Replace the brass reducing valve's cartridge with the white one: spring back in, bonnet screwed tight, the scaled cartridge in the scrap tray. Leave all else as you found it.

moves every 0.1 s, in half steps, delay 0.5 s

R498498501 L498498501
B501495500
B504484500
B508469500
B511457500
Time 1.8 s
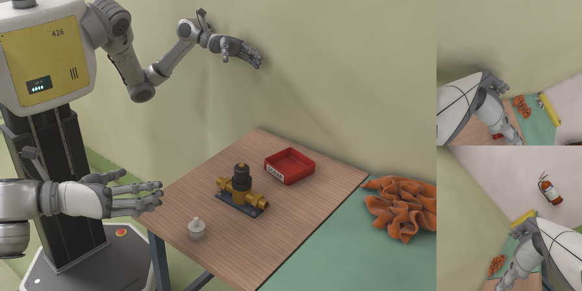C534 R457635421570518569571489430104t509490633i525612635m507613635r489613631e331669431 L513641585538519409413475458103t509510633i525388635m506387635r489387631e414689638

B513449500
B513447500
B512451500
B510461500
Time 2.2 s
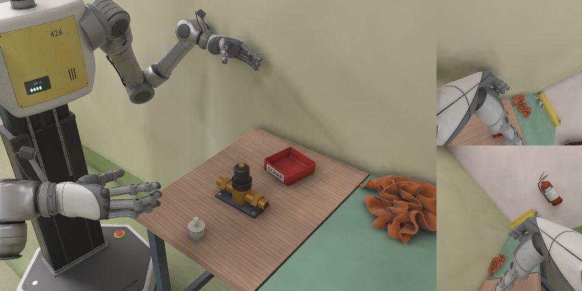C534 R454635417570519569571489431104t509490633i525612635m507613635r489613631e327669425 L510642581538519409413474458103t509510633i525388635m506387635r489387631e411689633

B507475500
hold
hold
hold
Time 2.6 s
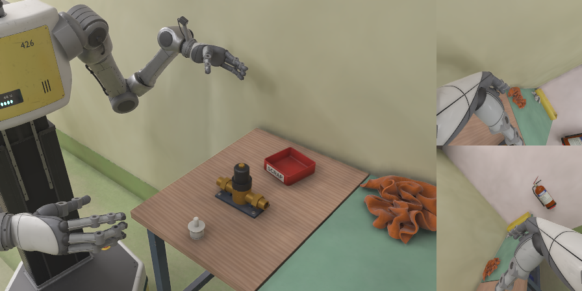C534 R440636396570518569571489430104t509490633i525612635m507613635r489613631e315669406 L497641559538519409413475458103t509510633i525388635m506387635r489387631e399689614

hold
hold
hold
hold
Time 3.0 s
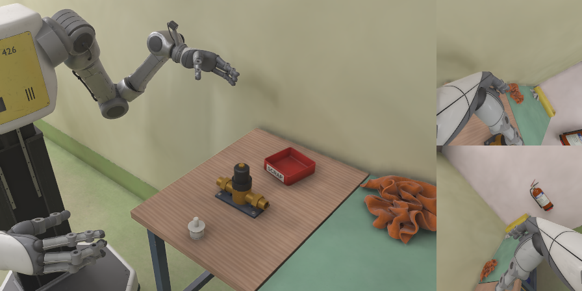C534 R438635391570518569571489431104t509490633i525612635m507613635r489613631e312669400 L494641555538519409413475458103t509510633i525388635m506387635r489387631e395689608

hold
hold
hold
Lr500511501
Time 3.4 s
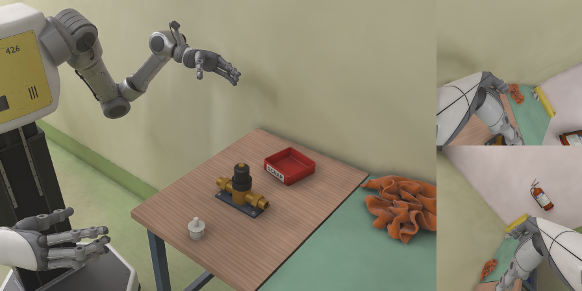C534 R437635391570518569571489430104t509490633i525612635m507613635r489613631e312669400 L494641555538519409413475458103t509510633i525388635m506387635r489387631e395689608

Lr499545493
Li501500500r499563468
Lr500554443
Lr501526449
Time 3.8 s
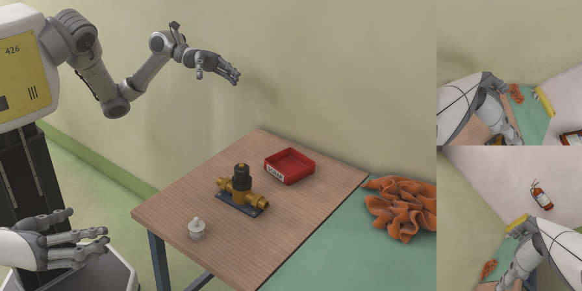C534 R438635391570518569571489430104t509490633i525612635m507613635r489613631e312669400 L494641555538519409413475458103t509510633i525388635m506387635r489387631e395689608

hold
Lr501500492
Lt500498501i500501500r500500498
L500502494507502497500t501494501i500504501m500504500
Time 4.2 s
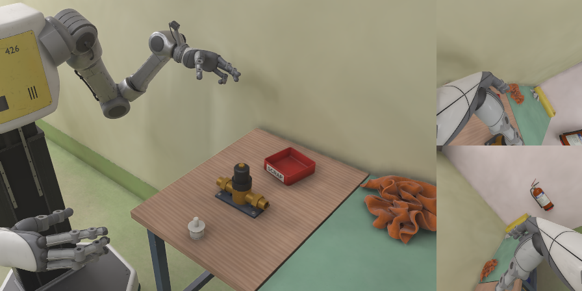C534 R438635391570518569571489430104t509490633i525612635m507613635r489613631e312669400 L494641555538519409413475458103t509510633i526388635m506387635r488456588e395689608

L503508481519506492500t501491501i500508501m500507500r500500499
L511516463533512485500t502490500i500510500m500510500
L516524444549520478500t501493500i500511500m500511500
L519532430564528476500i500509500m500511500
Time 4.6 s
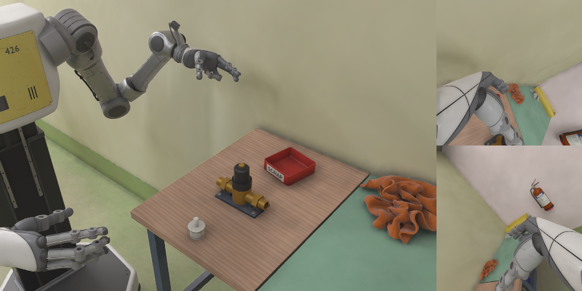C534 R438635391570518569571489430104t509490633i525612635m507613635r489613631e312669400 L494641555538519409413475458103t509510633i526388635m506387635r489457572e395689608

L521536420572536475500t500498499i500509500m500511500e592456536
L524538415573544479500t501495500i500510500m500511500e616442535
L525540414573550483500t501491500i500509500m500505500e635424529
L525540412573554489500t502490500i500503500m500505500e650410512
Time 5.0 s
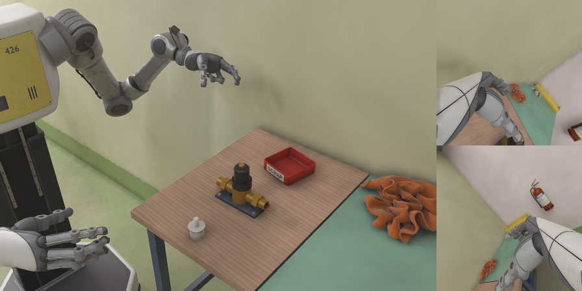C534 R438635391570518569571489430104t509490633i525612635m507613635r489613631e312669400 L496645547533537413407494463083t511498635i526400636m506398635r489457571e400686611

L524540410571556495500t502491500i500503500m500504500e658402490
L524540410569558500500t500496500i500505500m500505500e658398464
L525542412567560505500t501480497i499514498m500513497r500499497e652402434
L522540417560560510500t500499500i500500499m501500500r501500500e633418409
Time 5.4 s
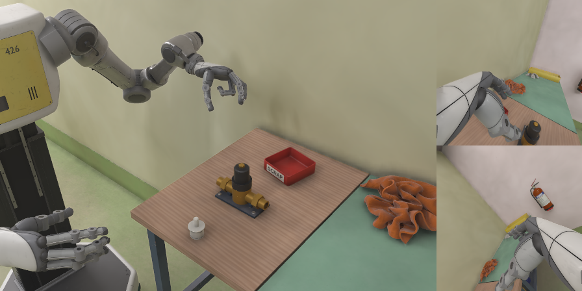C534 R438635391570518569571489430104t509490633i525612635m507613635r489613631e312669400 L502657528515578439402522504064t512492634i526412636m506410635r489457571e423675618

L521536424555556514500t500501500i500496500r500500501e611440392
L516526439542544513500e581464396
L510514457528530510500m500498500
L501508476516518507500
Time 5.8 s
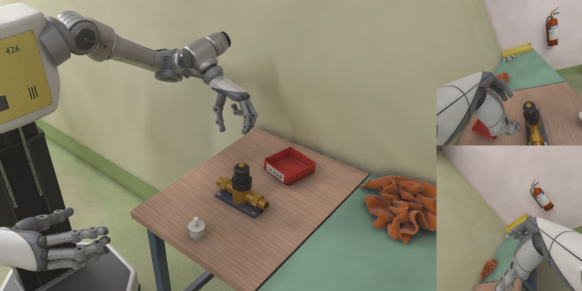C534 R438635391570518569571489430104t509490633i525612635m507613635r489613631e312669400 L507668510496599483415506553041t514478633i525422635m506420634r489456570e456654611

hold
hold
L498496501
hold
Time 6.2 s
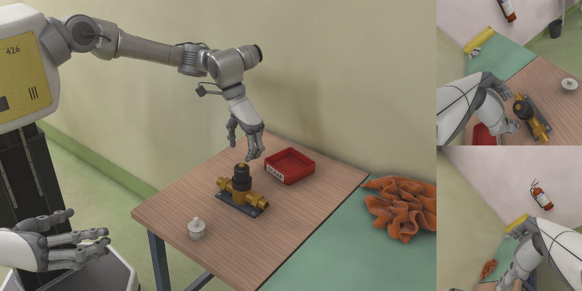C534 R438636391570518569571489430104t509490633i525612635m507613635r489613631e311669400 L510674500487598513434482573052t513483634i525415635m507414635r489457572e474645591

hold
hold
hold
hold
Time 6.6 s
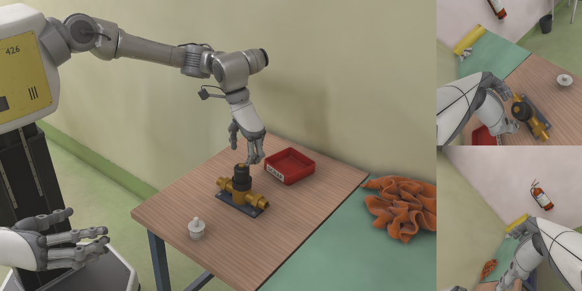C534 R438635391570518569571489430104t509490633i525612635m507613635r489613631e311669400 L510674499486598516436479574053t513484634i525415635m507414635r489457572e475644589

hold
L496498502
L496496500
L496496500
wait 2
L498500501
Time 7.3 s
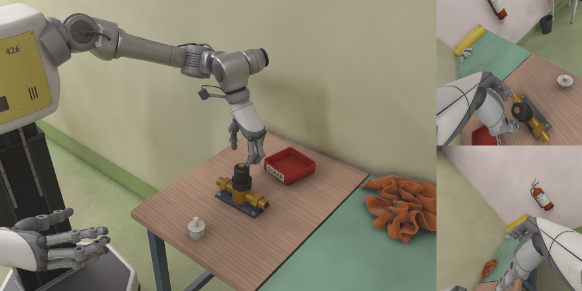C534 R438635391570518569571489430104t509490633i525612635m507613635r489613631e311669400 L510674499486598516436479574053t513484634i525415635m507414635r489457572e475644589

L498516501
L498534501
L499546503
L499552503e486528497
L496548502e487528495
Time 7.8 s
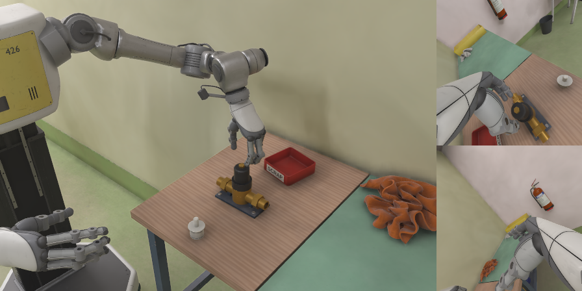C534 R438635391570518569571489430104t509490633i525612635m507613635r489613631e311669400 L510674499486598516436479574053t513484634i525415635m507414635r489457572e475644589

L497538499e491520495
L498522501e496512495
hold
hold
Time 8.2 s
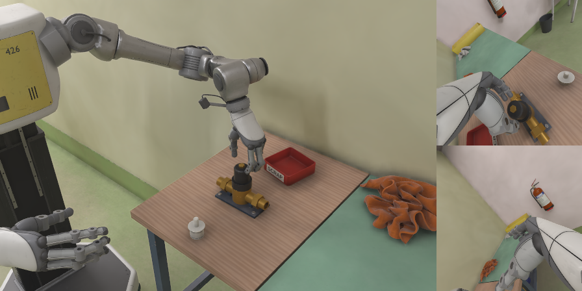C534 R438635391570518569571489430104t509490633i525612635m507613635r489613631e311669400 L510685499486598516436479574053t513484634i525415635m507414635r489457572e473648590

L496496500
hold
hold
hold
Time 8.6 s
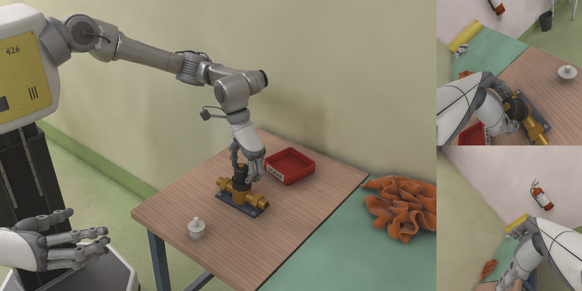C534 R438635391570518569571489430104t509490633i525612635m507613635r489613631e311669400 L510689499486598516436479574053t513484634i525415635m507414635r489457572e471651590

Lt501496500i500504500m500503500
Lt501493500i500507500m500507500
Lt502490500i500510500m500510500
Lt501496500i500505500m500505500
Lt500502500m500501500
Lt501483496i499509498m499508497r500500498
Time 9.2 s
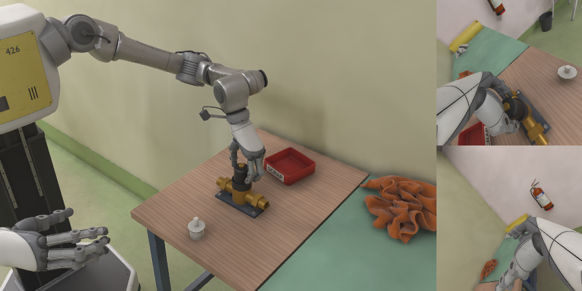C534 R438635391570518569571489430104t509490633i525612635m507613635r489613631e311669400 L510689499486598516436479574052t513483634i525415636m507415635r489457572e471651590

L498498501502500499500t504464488i498518495m499516494r500500497
Lt506451479i497525492m499523491r500500497
L498496501500488500500t506453479r500500497
L499496503500464500500t506452479i497525492m499524491r500500497
L501496502502434499500t505454480i497524492m499523491r500500497e502512480
L502496504502408499500t504459484i497522494m499521493r500499497
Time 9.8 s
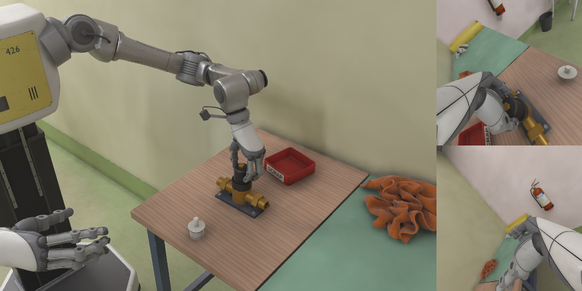C534 R438635391570518569571489430104t509490633i525612635m507613635r489613631e311669400 L510689499486598516436479574038t514477634i526423635m507422635r489456571e471651590

L500496504502394499500t503464488i497518495m500517494r500499497e514502460
L500496504503390501500t502472492i497514497m500514496r500499497e532468457
L498496505503388501500t501478495i497511498m500511497r500499497e545444456
L498496505502388499500t501482496i498509498m500508498r500499497e546438449
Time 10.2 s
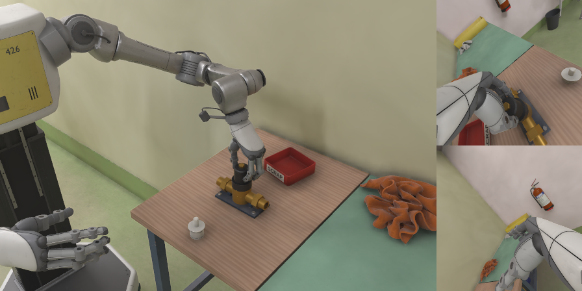C534 R438635391570518569571489430104t509490633i525612635m507613635r489613631e311669400 L510689499484598513424479562036t514475634i527424635m507423635r489456567e471652589

L496496506502388499500t501484496i498509498r500499498e542442444
L494496507501390502500t501481496i498510498r500499499e535448443
L493496505501390502500t502474493i498513497m499512496e529452445
L493496505500390500500t503466489i498518495m499516494e524456447
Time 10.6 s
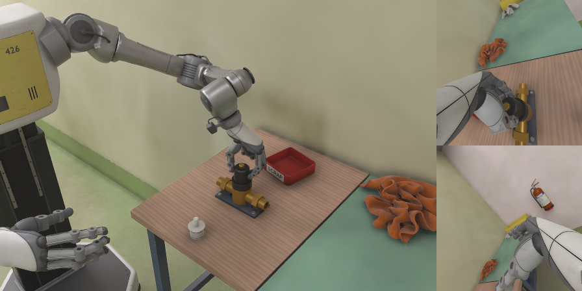C534 R438635391570518569571489430104t509490633i525612635m507613635r489613631e311669400 L510689500479598498403479491037t514476634i526424635m507423635r489455563e476647582

L493496503500390500500t503464488i498519495m499517494e518464454
L493496503500390500500t504463488i497519495m500518494e513474462
L492496501500390500500t504463488e511478468
L491496499498390501500t503465488i497518495m500516494e511466480
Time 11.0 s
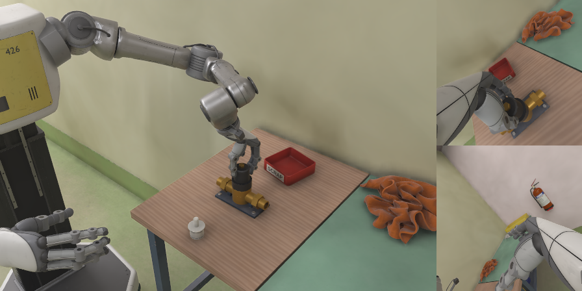C534 R438635391570518569571489430104t509490633i525612635m507613635r489613631e311669400 L510689500488598483441479422037t514477634i526423636m507423635r489454560e484636571

L491496499498392501500t503468490i498516496m499514495e511460489
L493496499497392499500t502472492i498514496m499513496e505474502
L492496497497390499500t502474493i498512497m500511497
L494496496497390499500t502476494
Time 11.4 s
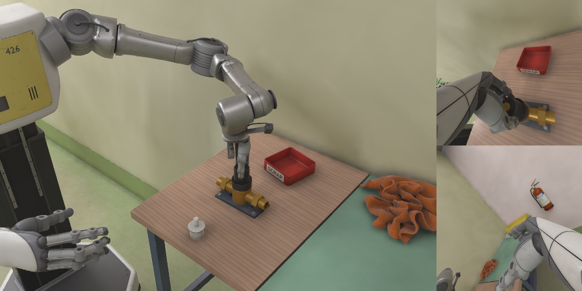C534 R438635391570518569571489430104t509490633i525612635m507613635r489613631e311669400 L510689500507598481527480406036t514477634i526424635m507424635r489454560e487629564

L496496495497390499500t502478494i498511497m500510497
L496496495497390499500t502479495
L498496494497390497500t502479495i498510498m500509497
L498496496498390496500t502474493i498512497m500511496
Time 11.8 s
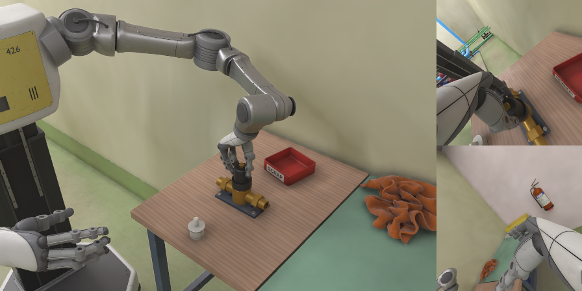C534 R438635391570518569571489430104t509490633i525612635m507613635r489613631e311669400 L510689500518598490582479446037t514477634i526424636m506423635r489454560e488624565

L500496496498390496500t503471492i497514497m499513496
L500496496497392497500t503470491i497515496
L501496497497392497500t503469491m499514496
L502496499498390496500t503469491e487482547
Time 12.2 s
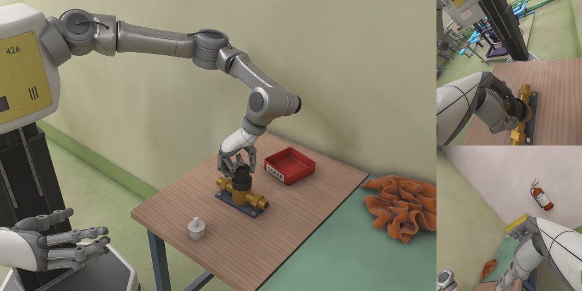C534 R438635391570518569571489430104t509490633i525612635m507613635r489613631e311669400 L509689499519598509592479533037t514477634i526424635m507423635r489454560e486626574

L502496499499400498500t503469491
L502496499499422498500t503470491
L500496500499450498500t502471492m500513496
L500496500499476498500t502472493i498514497m500512496
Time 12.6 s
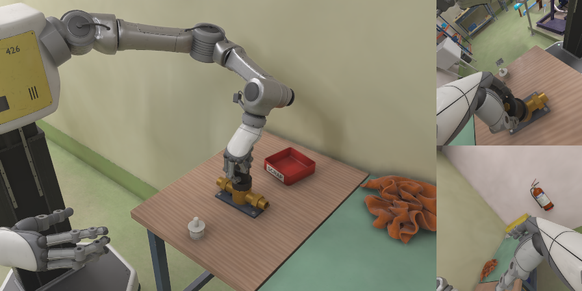C534 R438635391570518569571489431104t509490633i525612635m507613635r489613631e311669400 L510689499508598520538478590037t514477634i526424636m506423635r489454560e483624587

L498496501502494499500t502473493i498513497
Lt502474493
Lt502475494i498513497m500511497
Lt501487498i499506499m500506499
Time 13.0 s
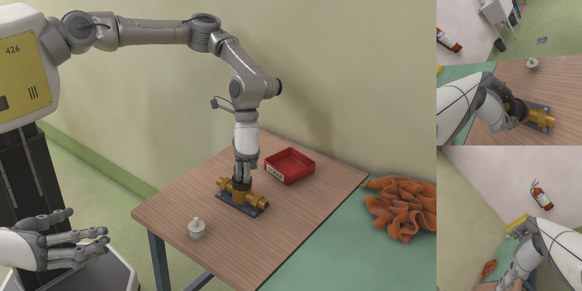C534 R438635391570518569571489430104t509490633i525612635m507613635r489613631e311669400 L510689499497598521485479597037t514477634i526424635m506424635r489454560e481619593

L498498501500502500500t500499500i500500501m500500501
L498498501500504500500t500501500i500499500m500499500
L498498501502506499500
L497500499502508499500i500499499m500499499
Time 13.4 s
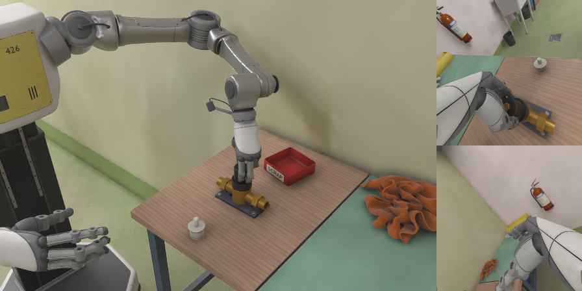C534 R438635391570518569571489430104t509490633i525612635m507613635r489613631e311669400 L510689499496598520479479596037t514477634i526424636m507423635r489454560e481619593

L497500499500514500500t500501500m500499500
L496498500500528500500t499504500i500495500m500495500
L496498502500546500500t499504499i500494500m500495500r500502505
L494498500501570502500t500503499i500496500r500501506
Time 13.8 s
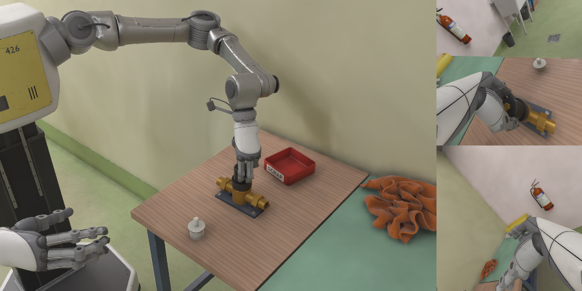C534 R438635391570518569571489430104t509490633i525612635m507613635r489613631e311669400 L510689499497598521482479596041t514479635i526422636m507422636r489454560e481619593

L492498501503594501500t500500499r500501507
L492498501502610499500t500499500r500501506
L493498503500614500500
L493498505501616502500r500501503
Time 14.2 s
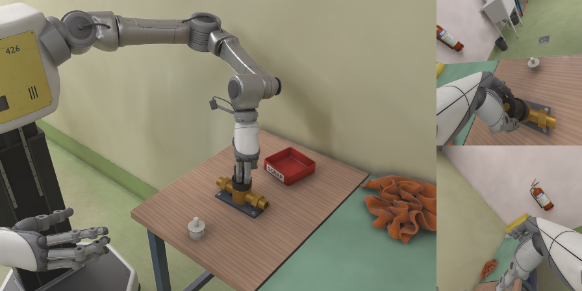C534 R438635391570518569571489430104t509490633i525612635m507613635r489613631e311669400 L510689499501598521502479598048t513482634i526418636m507418636r489454561e481621591

L493498505503616501500t500499500
L495496504502616499500
L498496505502614499500
L499496507504614498500
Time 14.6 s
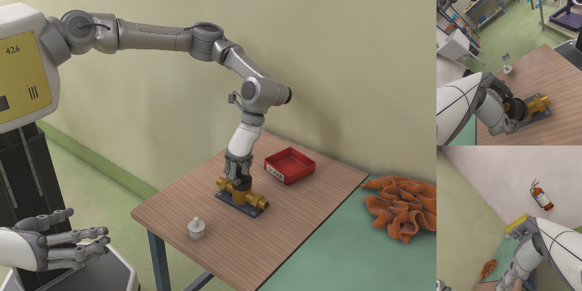C534 R438635391570518569571489430104t509490633i525612635m507613635r489613631e311669400 L510689499515598515569479569050t513483634i526417636m507417635r489456570e484626582

L499498507504614498500
L500498504502614499500e511468463
L502498504502616499500
L504496505504616498500
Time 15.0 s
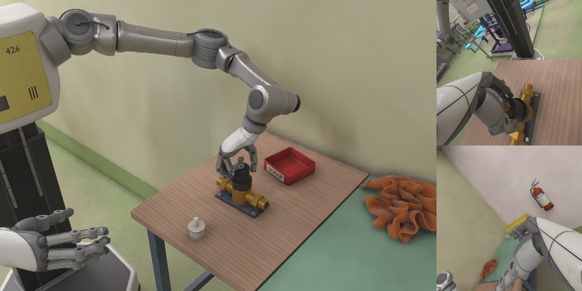C534 R438635391570518569571489430104t509490633i525612635m507613635r489613631e311669400 L509689499521598498597479493049t513482634i526417636m507417635r489457571e487625569

L502496506504614498500
L503496503502614499500
L503498501500614500500
L504496498500614500500
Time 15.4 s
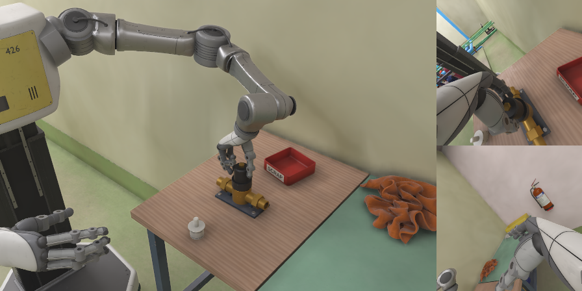C534 R438635391570518569571489430104t509490633i525612635m507613635r489613631e311669400 L509689500512598482558479421049t513482634i526417636m507417635r489457571e489619563

L502498499502614499500
L501498497502614499500
L501496497500614500500
L501496497498614501500
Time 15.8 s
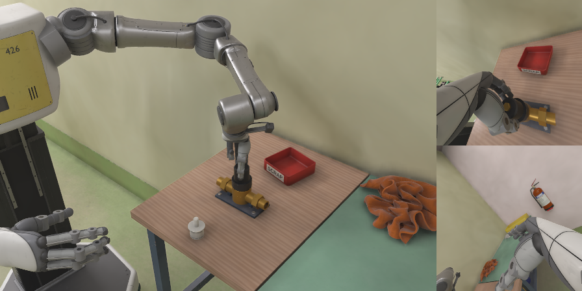C534 R438635391570518569571489431104t509490633i525612635m507613635r489613631e311669400 L510689500493598480468479408049t513482634i526417636m507417635r489457571e489613566

L498498496498614501500
L498498496500602500500
L498496496500582500500
L497496497498554501500
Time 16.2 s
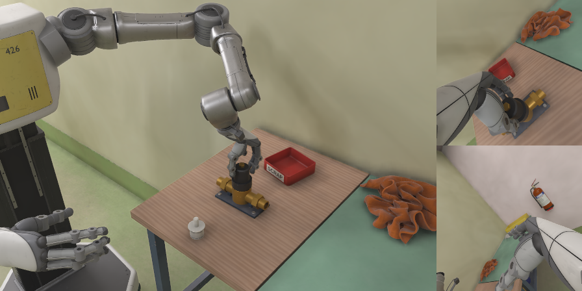C534 R438635391570518569571489431104t509490633i525612635m507613635r489613631e311669400 L510689500482598491413480454049t513482634i526417636m507417635r489457571e488606575

L497498499498524501500
hold
hold
L498496501498498501500
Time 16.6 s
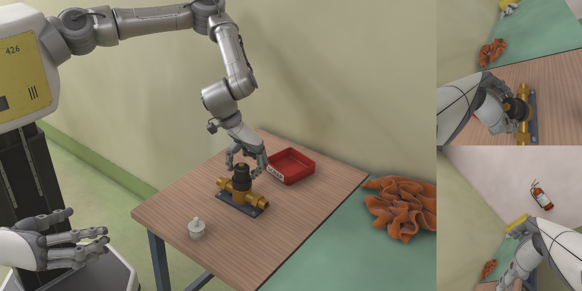C534 R438635391570518569571489430104t509490633i525612635m507613635r489613631e311669400 L510689499481598508407479530049t513482634i526417636m507417635r489457571e486602584

hold
hold
L497498499500498500500t500497500i500504500m500504500
L497498499500496500500t501495500i500505500m500505500
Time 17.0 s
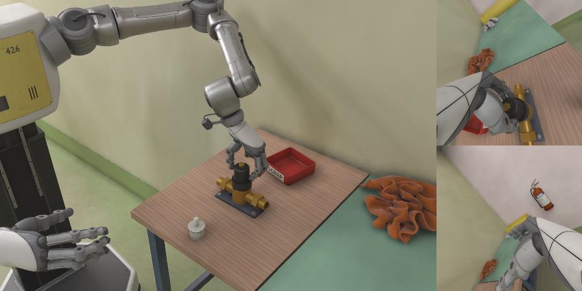C534 R438635391570518569571489430104t509490633i525612635m507613635r489613631e311669400 L510689499481598509409479535049t513482634i526417636m507417635r489457571e485602585

L498498501500490500500i500505500m500505500
L496496502499480498500t500501500i500505500m500505500
L496496502499464498500t500495499i499502499m500502499
L499498503500446500500t502477495i498511498m500510497r500500498
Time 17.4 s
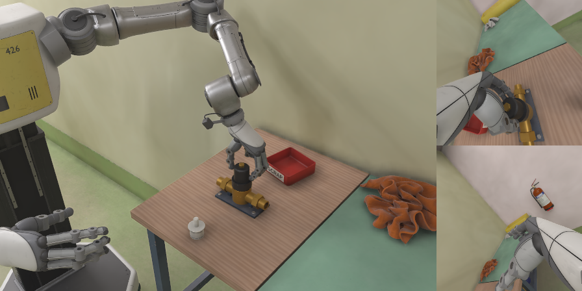C534 R438635391570518569571489430104t509490633i525612635m507613635r489613631e311669400 L510689499481598508408479534046t513481634i526419636m507418635r489457571e485602585

L498498505500420500500t504459486i498519494m499518492r500500497
L496498506502400499500t505453481i498524493m499522491r500500497
L496498506502392499500t505454481r500500497
L495496504500390500500t505453480i496524492m500524490r500500497
